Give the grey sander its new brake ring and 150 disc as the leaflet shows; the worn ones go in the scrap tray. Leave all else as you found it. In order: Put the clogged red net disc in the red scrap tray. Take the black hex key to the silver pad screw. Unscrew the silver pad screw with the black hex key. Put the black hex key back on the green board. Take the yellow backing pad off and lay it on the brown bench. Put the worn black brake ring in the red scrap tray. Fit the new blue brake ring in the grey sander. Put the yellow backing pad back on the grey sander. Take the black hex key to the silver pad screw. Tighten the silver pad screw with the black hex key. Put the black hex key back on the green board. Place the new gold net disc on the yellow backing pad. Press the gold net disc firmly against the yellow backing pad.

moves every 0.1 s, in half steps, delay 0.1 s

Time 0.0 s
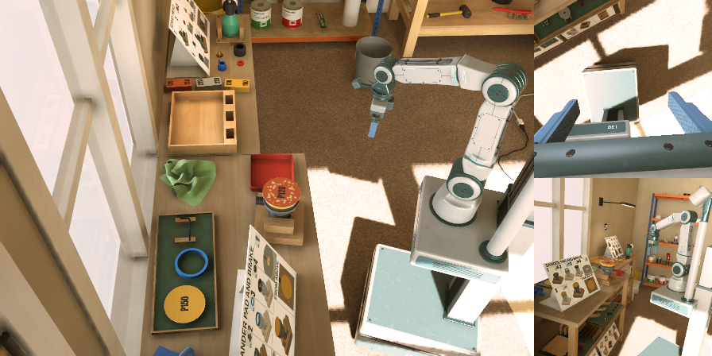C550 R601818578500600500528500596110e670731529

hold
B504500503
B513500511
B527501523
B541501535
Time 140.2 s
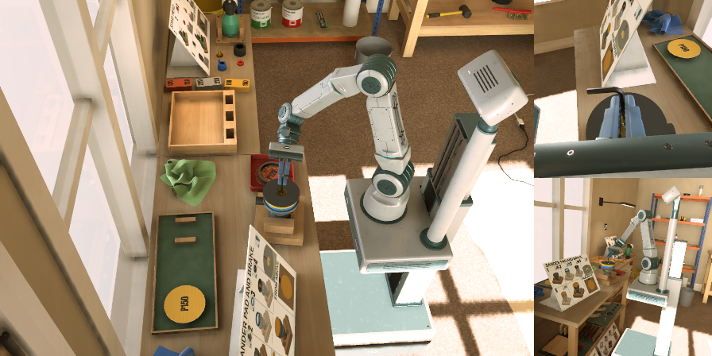C550 R521829517485550414401500517005e585736541

R496504498500526500540
R498504498500516498540
R498504496500506498540
R500500500500502500540
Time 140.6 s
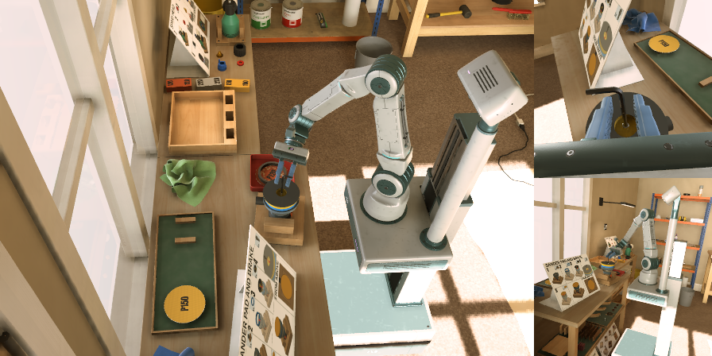C550 R521829517472550418406500533041e591734538

R500500500500500500540
R500498500500500500531
hold
hold
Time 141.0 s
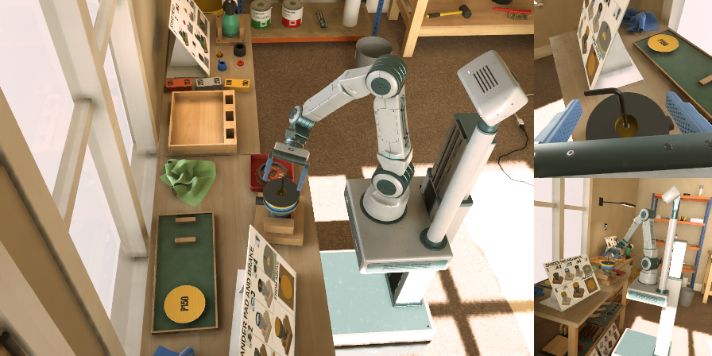C550 R520829517471550418406500534110e591734538

R500500500502500500500
R500496500515500496500
R500490500529500489500
R500484498536500488500
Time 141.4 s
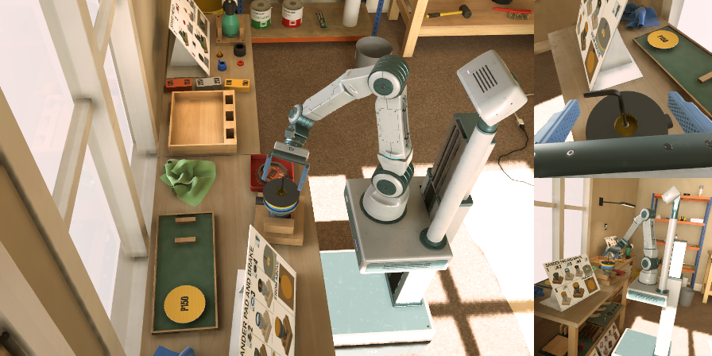C550 R520829517472556422406500534110e592733537

R500484500538500486500
R500486502538500486500
R500484502538500486500
R500484502538500488500
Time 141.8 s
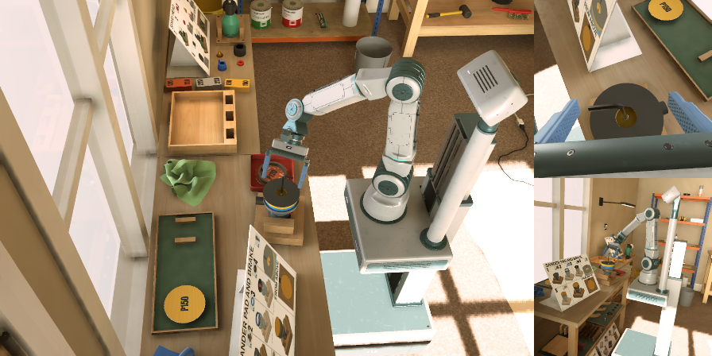C550 R521825517479577439406500534110e602731530

R500484504538500488500
R502492504536500488500
R502498504534500488500
R502504504534500488500
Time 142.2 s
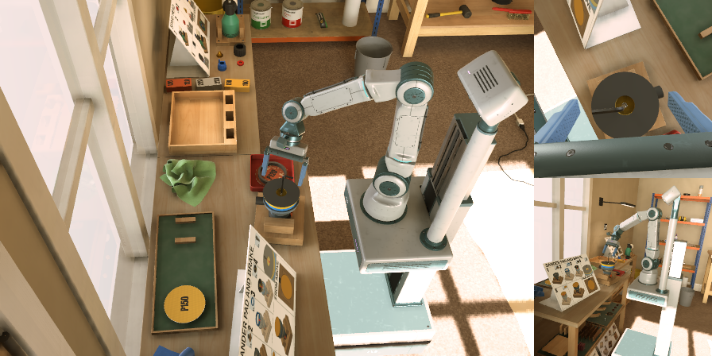C550 R521823517486591461406500534110e608731527

R500504504534500488500
R500504504532500488500
R502502504532500488500
R502502504534500488500
